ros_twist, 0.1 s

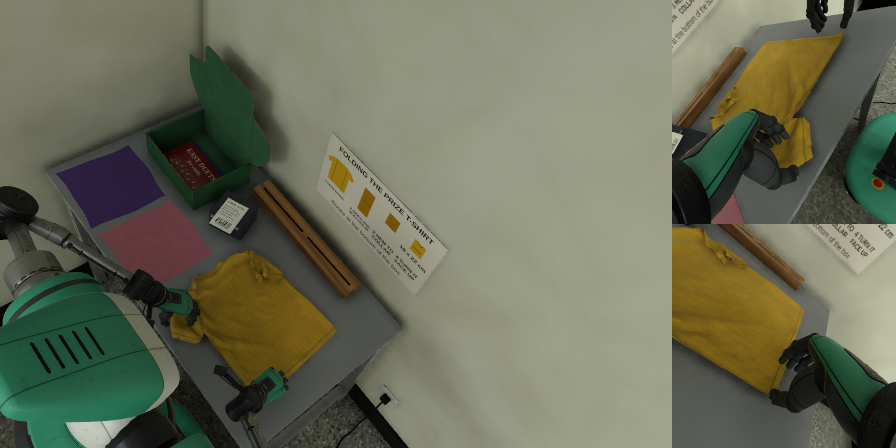R 355 -95 49, 2 7 -100, 100 9 3, 42, tips 15 18 124, 21 75 125, 4 75 125, -13 76 122, -28 77 110. L 275 198 47, -13 -2 -99, -88 47 10, 43, tips 15 -18 124, 21 -76 125, 4 -76 125, -13 -77 121, -27 -79 109. Base. Camera 7 -356 1534, 48 30 -82, 74 -64 19

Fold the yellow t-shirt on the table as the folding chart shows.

right_twist: {linear: {x: -0.004, y: 0.005, z: -0.053}, angular: {x: -0.01, y: 0.00, z: -0.07}}
right_gripper: {position: 0.042}
right_thumb: {thumb_x: 0.000, thumb_y: 0.000, thumb_z: 0.000}
right_index: {index_x: 0.000, index_y: 0.000, index_z: 0.000}
right_middle: {middle_x: 0.000, middle_y: 0.000, middle_z: 0.000}
right_ring: {ring_x: 0.000, ring_y: 0.000, ring_z: 0.000}
right_little: {little_x: 0.000, little_y: 0.000, little_z: 0.000}
left_twist: {linear: {x: -0.019, y: -0.022, z: -0.052}, angular: {x: 0.00, y: 0.00, z: 0.00}}
left_gripper: {position: 0.044}
left_thumb: {thumb_x: 0.000, thumb_y: 0.000, thumb_z: 0.000}
left_index: {index_x: 0.000, index_y: 0.000, index_z: 0.000}
left_middle: {middle_x: 0.000, middle_y: 0.000, middle_z: 0.000}
left_ring: {ring_x: 0.000, ring_y: 0.000, ring_z: 0.000}
left_little: {little_x: 0.000, little_y: 0.000, little_z: 0.000}
cmd_vel: {linear: {x: 0.000, y: 0.000}, angular: {z: 0.00}}
